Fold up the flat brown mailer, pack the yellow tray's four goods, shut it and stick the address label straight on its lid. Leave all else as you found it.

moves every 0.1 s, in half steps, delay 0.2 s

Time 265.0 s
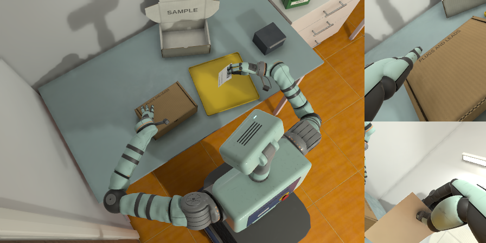C570 R546821420422562507439421505000t513542601i519548604m504549604e638849372 L463843373529596504551489415024t547413563i522382585m503371585e434805282

R404508455500468500500t504517490e419504533 L506498480497504509500
R404508455500468500500 L506500480495504510500
R404510455501470502500 L503500479495504510500
R402510456501470502500 L503498479497504509500
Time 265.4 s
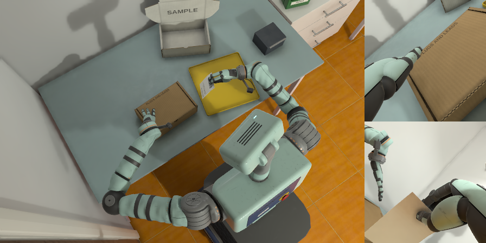C570 R526823410422562488439421491000t514542601i519548604m504549604e623849380 L464843369521598501550491414024t547413563i522382585m503371585e434803280

R402508459502470499500 L503496479498502511500
R401504464502470499500 L506498480496502512500
R398498471500470500500 L506500480495504510500
R394488480500470500500 L506500480495504510500
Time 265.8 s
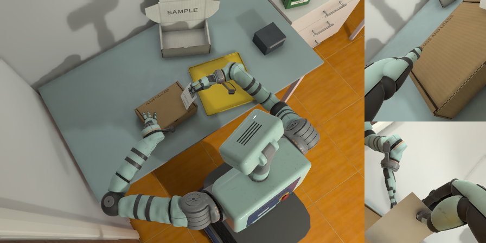C570 R504826400427562471443421477000t514541601i519547604m505548604e604848386 L464843364512599498548492413024t547413563i522382585m503371585e433801279

R403480489501474502500t503517491i498480489m500489494 L504498481497504509500
R441482493501484502500 L502496489497502507500
R480490494
L506496498500500500500
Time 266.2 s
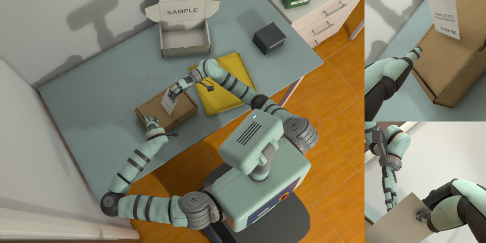C570 R483825396435561455449421466000t514541601i518547604m505548604e581838390 L465844360504600495547493412024t547413563i522382585m503371585e433800278

hold
hold
hold
hold
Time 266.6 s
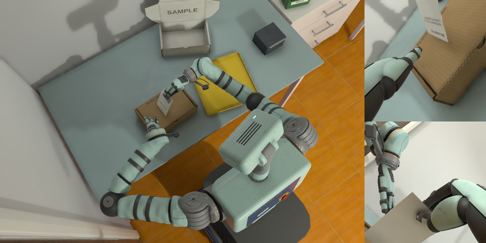C570 R480824395436561454450421464000t513541602i517547604m505548604e578836391 L465844359503600494547493412024t547413563i522382585m503371585e433800278

L502498499
hold
hold
R484514489
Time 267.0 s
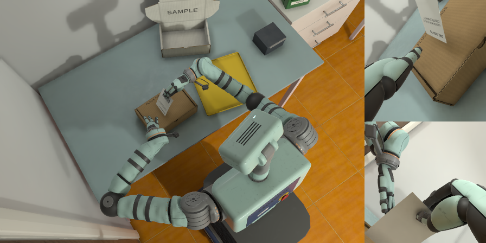C570 R480824395436561454450421464000t513541602i517547604m505548604e578836391 L465844359503600494547493412024t547413563i522382585m503371585e433800278

R471532481
R488536493 L502498499
R516536511t503516492m499489494
R529536519
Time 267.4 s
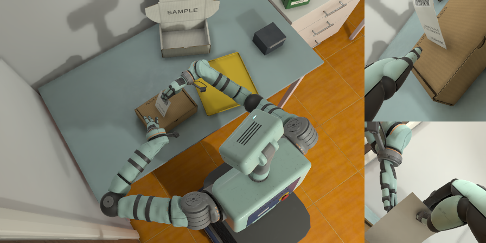C570 R476828393436561454450421464000t513541602i517547604m505548604e575836389 L465844359503600494547493412024t547413563i522382585m503371585e433800278

R531538518
R526540514
R520542513
R515538509
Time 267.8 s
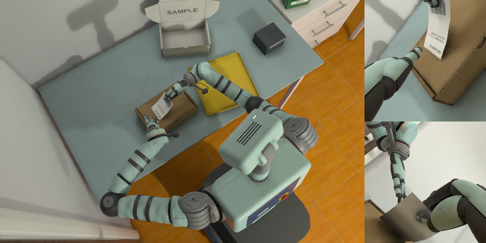C570 R480837396436561454450421464000t513540602i517547604m505547604e578839387 L465844359503600494547493412024t547413563i522382585m503371585e433800278

R510530505
R506516501
hold
hold
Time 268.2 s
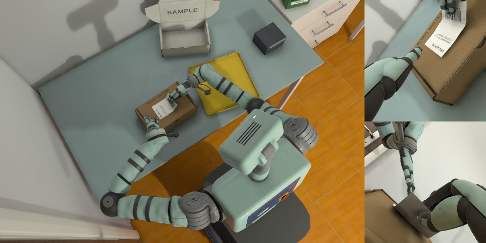C570 R484846399436561454450421464000t513540602i517547604m505547604e579841386 L465844359503600494547493412024t547413563i522382585m503371585e433800278

hold
hold
hold
R504496500i500480488m499490494
hold
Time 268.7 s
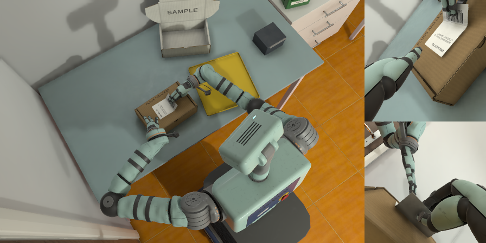C570 R484847399436561454450421464000t513540602i517547604m505547604e579841386 L465844359503600494547493412024t547413563i522382585m503371585e433800278

hold
R503496498m501492495
hold
L507498503
